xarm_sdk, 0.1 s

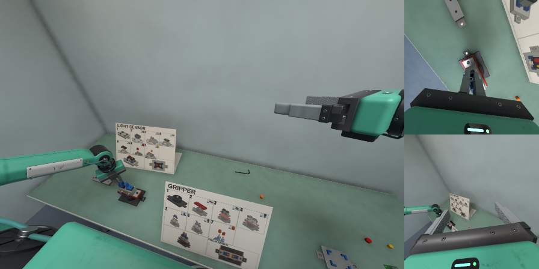R 436 -102 1507, 64 70 -32, 71 -69 -11, 110. L 396 549 990, -1 0 -100, 80 -60 0, 9. Base. Head 15 40. Camera 137 24 1637, 74 20 -64, 26 -96 0
right.set_servo_cartesian([436.3, -102.2, 1506.7, -161.3, -70.4, 28.1])
right.set_gripper_position(850)
left.set_servo_cartesian([395.6, 549.1, 990.5, -179.7, 0.3, 53.0])
left.set_gripper_position(67)
base.move(0.0, 0.0, 0.0)
head.move(15.3, 39.5)

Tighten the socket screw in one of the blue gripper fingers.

right.set_servo_cartesian([436.6, -102.1, 1506.6, -161.2, -70.5, 28.0])
left.set_servo_cartesian([395.9, 548.8, 991.3, -179.7, 0.4, 55.0])
left.set_gripper_position(183)
